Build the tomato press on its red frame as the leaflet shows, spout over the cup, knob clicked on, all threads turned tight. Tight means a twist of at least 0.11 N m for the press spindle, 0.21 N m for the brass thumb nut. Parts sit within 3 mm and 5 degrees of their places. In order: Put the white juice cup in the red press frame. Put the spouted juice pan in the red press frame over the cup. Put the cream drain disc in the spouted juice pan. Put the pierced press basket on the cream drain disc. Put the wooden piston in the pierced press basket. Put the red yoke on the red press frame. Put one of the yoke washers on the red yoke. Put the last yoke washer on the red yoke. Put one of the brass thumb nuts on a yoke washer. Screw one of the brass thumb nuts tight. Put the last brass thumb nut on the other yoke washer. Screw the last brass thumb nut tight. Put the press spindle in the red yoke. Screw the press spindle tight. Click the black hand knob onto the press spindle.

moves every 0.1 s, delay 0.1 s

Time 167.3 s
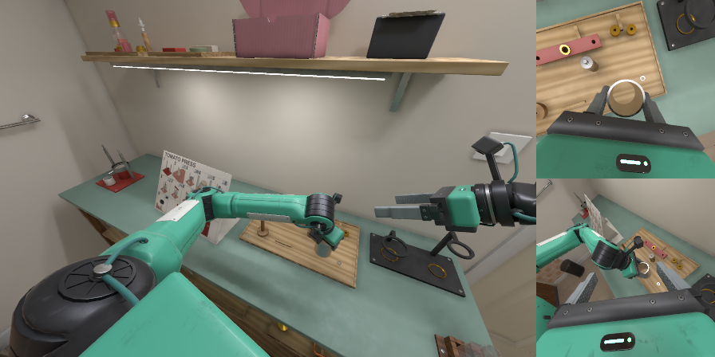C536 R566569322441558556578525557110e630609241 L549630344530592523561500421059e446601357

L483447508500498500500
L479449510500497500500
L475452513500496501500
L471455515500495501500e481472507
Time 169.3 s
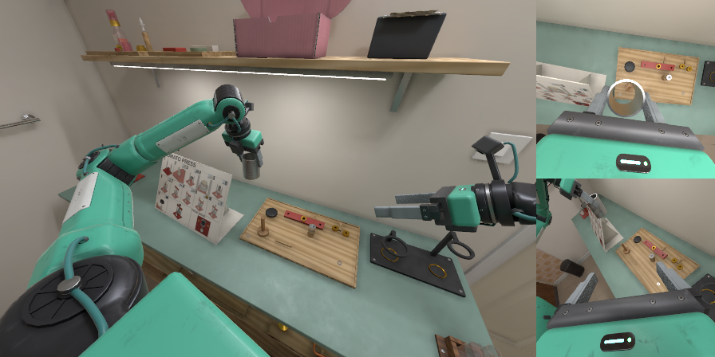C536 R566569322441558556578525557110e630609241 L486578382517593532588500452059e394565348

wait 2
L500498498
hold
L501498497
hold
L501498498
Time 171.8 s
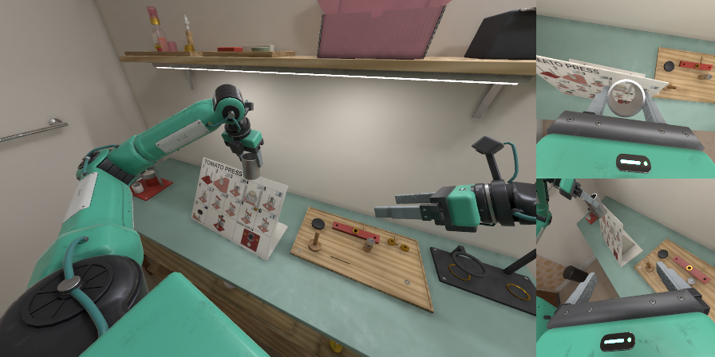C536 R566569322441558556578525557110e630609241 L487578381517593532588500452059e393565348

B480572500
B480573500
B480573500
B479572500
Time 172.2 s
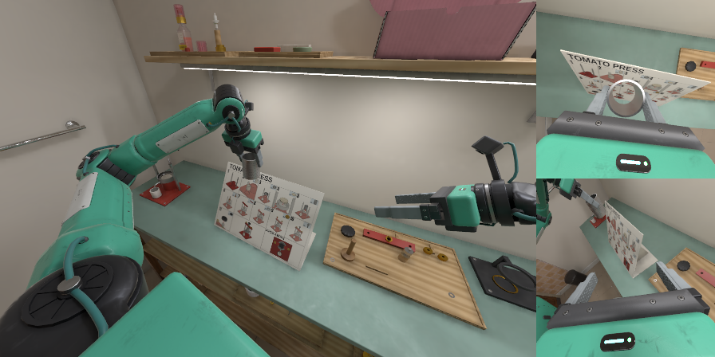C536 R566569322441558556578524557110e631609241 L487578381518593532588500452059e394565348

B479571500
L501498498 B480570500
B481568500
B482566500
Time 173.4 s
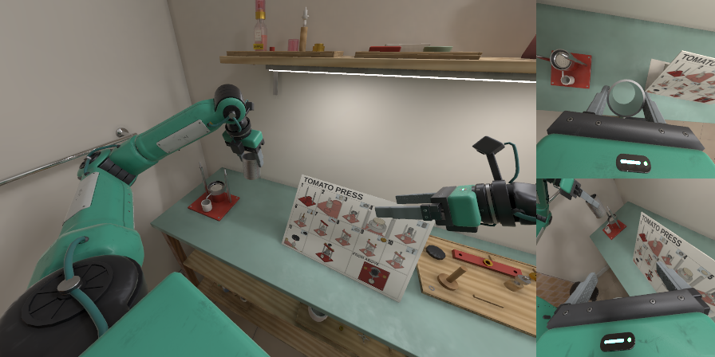C536 R567569322441558556578524557110e631609240 L487578381518593532588500452059e395565348

B494522500
B495516500
B497509500
hold
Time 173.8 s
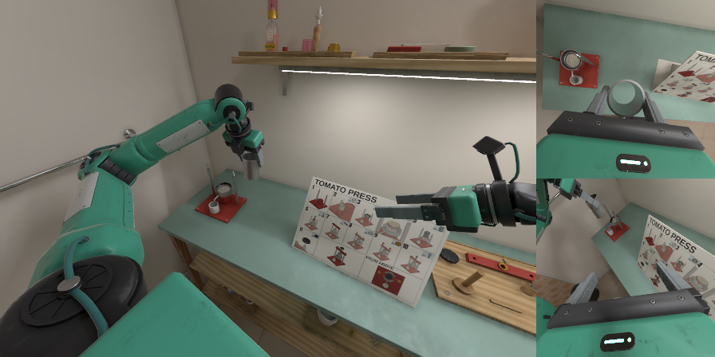C536 R567569322441558556578524557110e631609240 L487578381518593532588500452059e395565348

hold
hold
hold
hold
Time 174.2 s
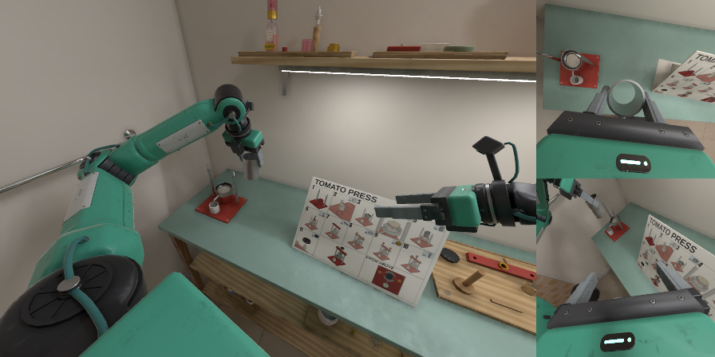C536 R566569322441558556578525557110e630609241 L487578381517593532588500452059e394565348

hold
hold
hold
L494498502500499500500
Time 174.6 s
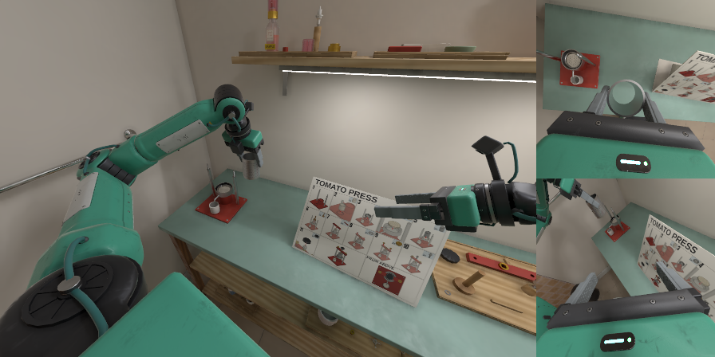C536 R566569322441558556578524557110e630609241 L487578381518593532588500452059e394565348

L486499507500497500500
L474500515500495500500
L465503522501494500500
L458506526501493500500
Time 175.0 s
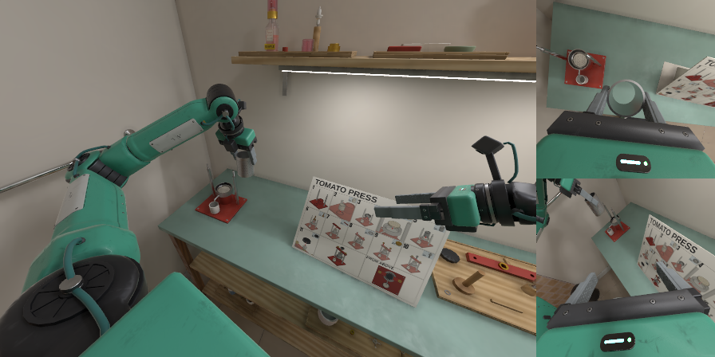C536 R566569322441558556578525557110e630609241 L477579388516593533590500457059e387565343

L456509528501492500500
L457513529501493500500
L459517529501493500500
L462521529501494500500
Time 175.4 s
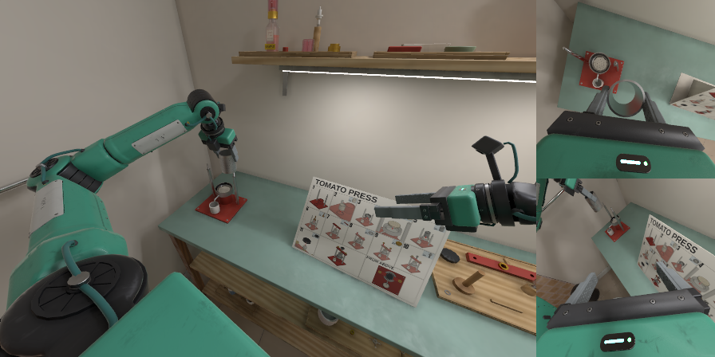C536 R566569322441558556578524557110e631609241 L459585401512593535594500467059e377563334

L465526528501494500500
L470531528501495500500
L475536527501495500500
L482541525501496500500
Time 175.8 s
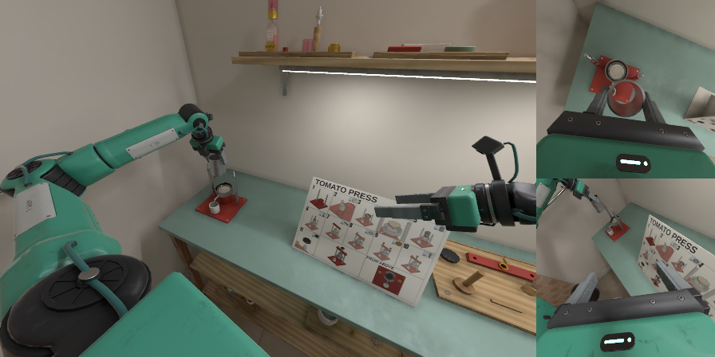C536 R566569322441558556578524557110e631609241 L446599413510593536597500474059e373562329

L488544523
L496546519501499500500
L502545516
L506537511
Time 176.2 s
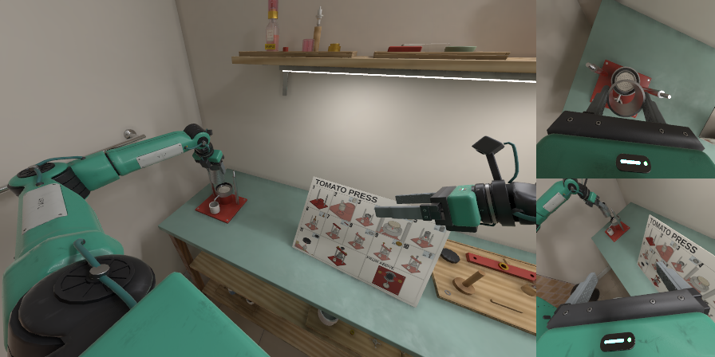C536 R566569322441558556578524557110e631609240 L442618422509592537597500477059e375566331

L506527506
L505515502
L503506500
hold
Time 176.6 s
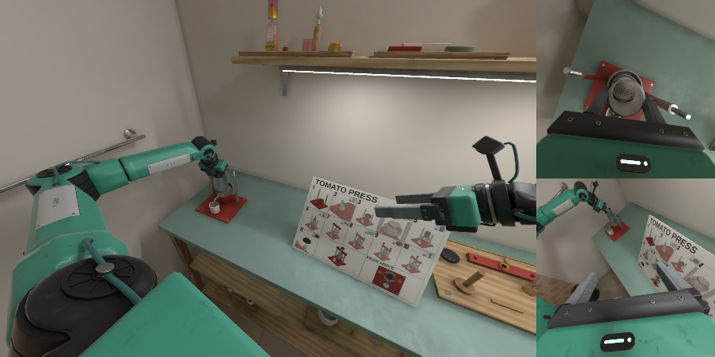C536 R566569322441558556578524557110e631609240 L444627424509592537597500477059e377568333

hold
hold
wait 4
L501499500
L501500502
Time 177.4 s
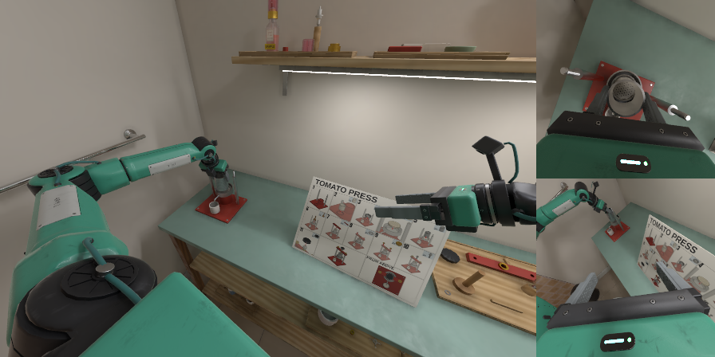C536 R566569322441558556578524557110e631609241 L444627425509592537597500477059e378569334

L502500503
L501500503
L501500503
L500501501
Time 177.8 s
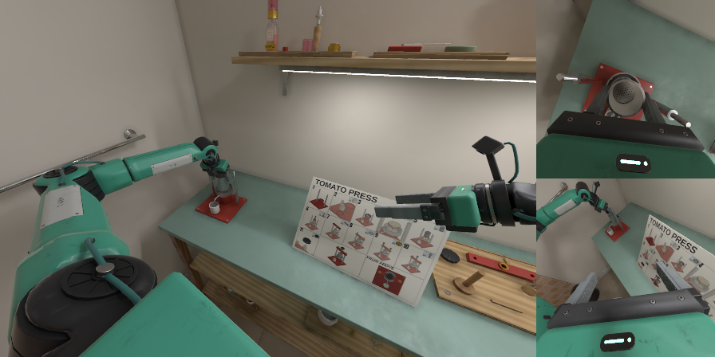C536 R566569322441558556578525557110e631609240 L445628426509592537597500477059e379570335

L501501500
L500502499
L500502499
L500503498
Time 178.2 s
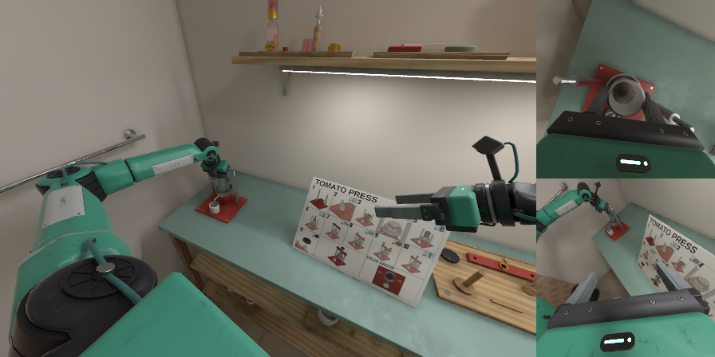C536 R566569322441558556578524557110e631609240 L445629427509592537597500477059e379570335

L501503498
L501503498
L500503499
L500503499e502500502
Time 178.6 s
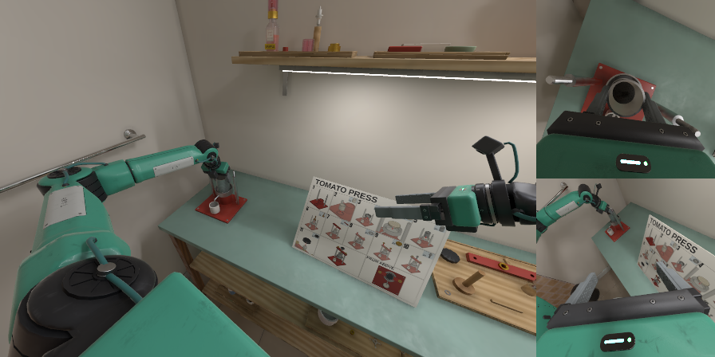C536 R566569322441558556578525557110e631609240 L445632427509592537597500477059e379570335

L500502499e502500502
L500500498e502500502
L500499498e502501502
Le502501502
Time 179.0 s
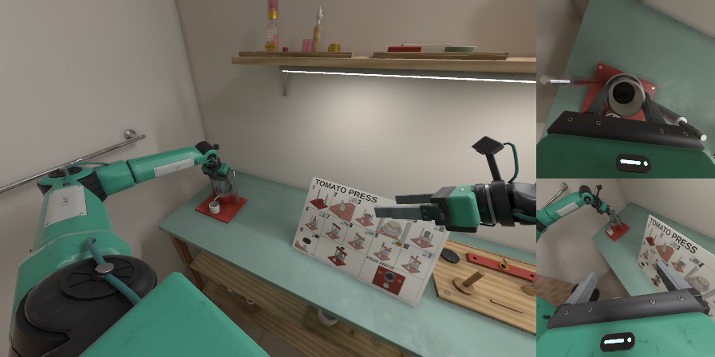C536 R566569322441558556578524557110e631609240 L445633427509592537597500477059e379570335

hold
hold
L500499499500500500510
L500499499500500500509
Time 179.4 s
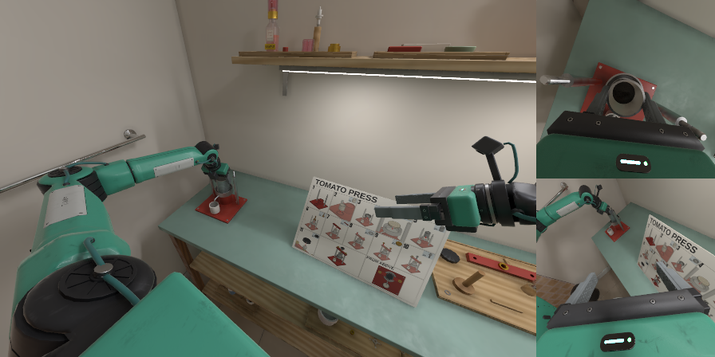C536 R566569322441558556578525557110e631609241 L445633427509592537597500477063e379570335

hold
hold
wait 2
L500492498
L500485498
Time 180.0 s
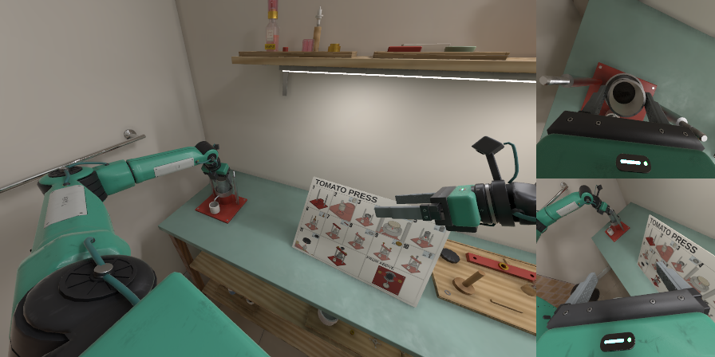C536 R566569322441558556578524557110e631609240 L445633427509593537597500477068e379570335

L500476499
L500470498
L498468491
L495470482
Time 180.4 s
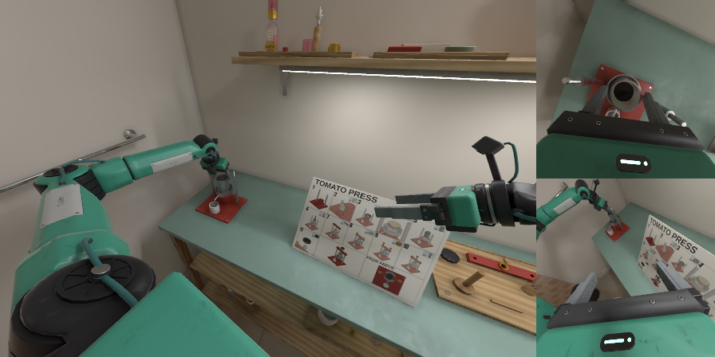C536 R566569322441558556578525557110e631609240 L445623426509592537597500477068e378568334

L492469472501500501500
L491469464501500503500
R500499498 L493471458501501504500
L496474456500502505500
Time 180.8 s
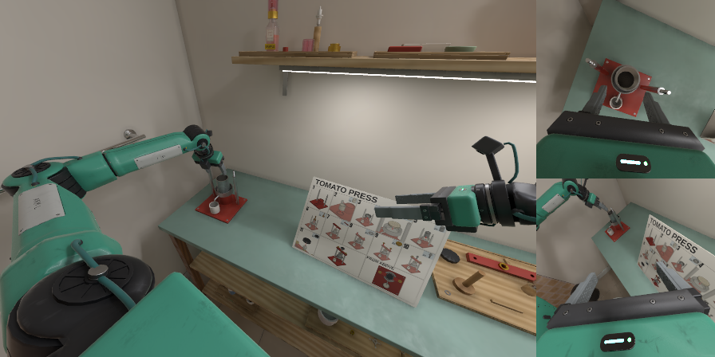C536 R566569322441558556578524557110e631609241 L441610415507592538597503477068e371561326

L500478454500502506500
L504481453499502506500
L509485454499503506500
L513490458498504505500
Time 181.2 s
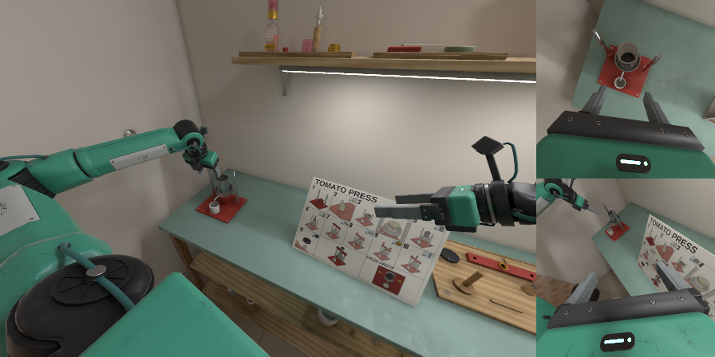C536 R566569322441558556578525557110e631609241 L442602396500592538596511473068e366556319

L513494468
L511497478498502501500
L508499486
L505499492
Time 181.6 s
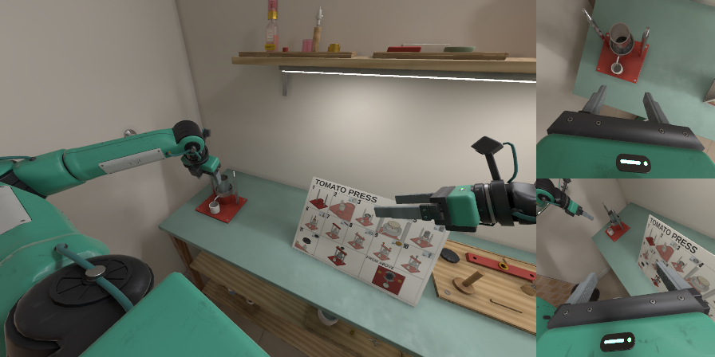C536 R566569322441558556578525557110e631609241 L446600384498593537594514469068e366556319

L502499496
hold
hold
B500499500
B502494500
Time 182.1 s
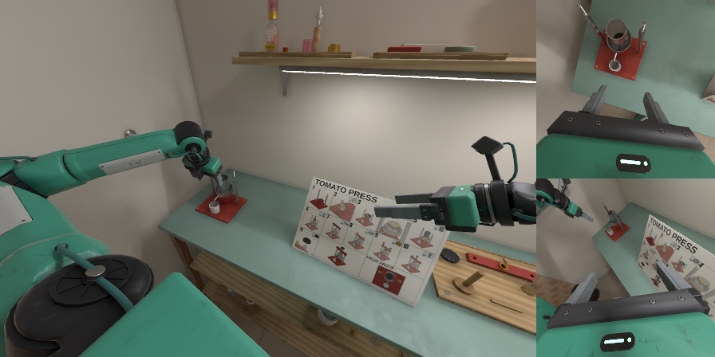C536 R566569322441558556578524557110e631609241 L447600383498593536594514469068e366556319

B504487500
B506480500
B508473500
B510466500
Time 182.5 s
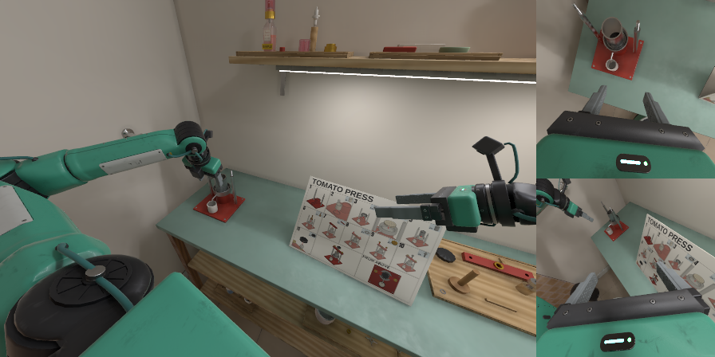C536 R567569322441558556578524557110e633609240 L448600383499593536594513469068e369556318

B512461500
B514455500
B515450500
B516445500
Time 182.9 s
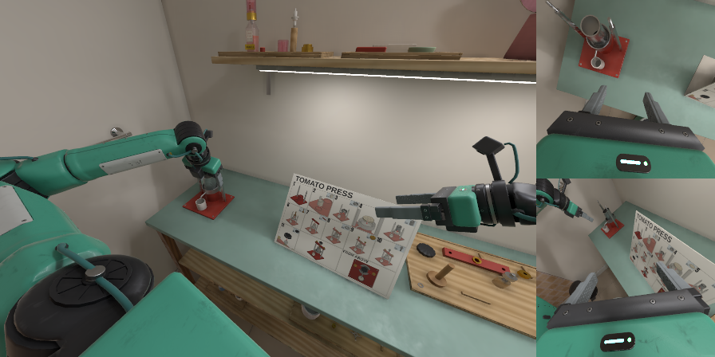C536 R567569322441558556578524557110e634609239 L448600383499593536594513469068e370556318

B518441500
B519436500
B520433500
B521431500
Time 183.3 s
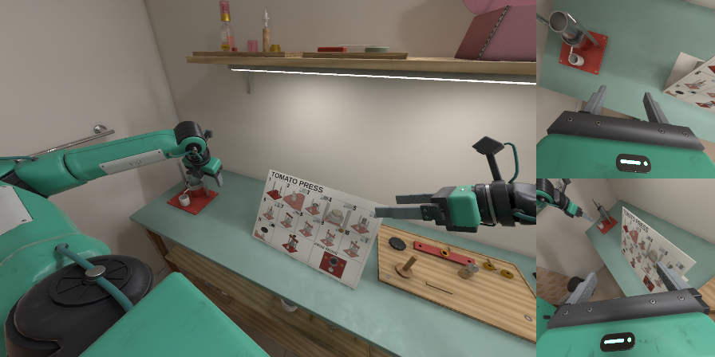C536 R567569322441558556578524557110e635609239 L447600383499593536594513469068e370556318

B521430500
B521429500
B521429500
B522429500
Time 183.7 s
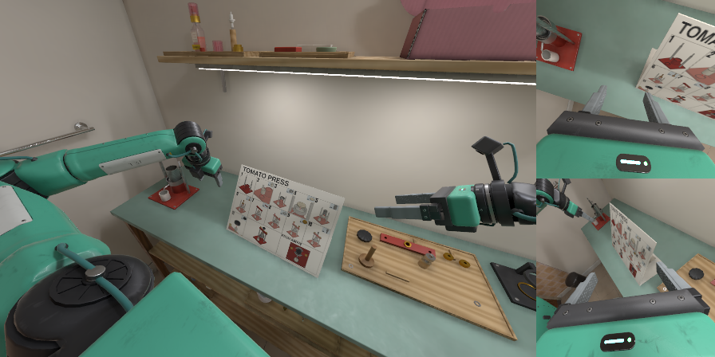C536 R566569322441558556578525557110e634609240 L447600383498593536594513469068e370556318

B521430500
B521432500
B520434500
B519437500
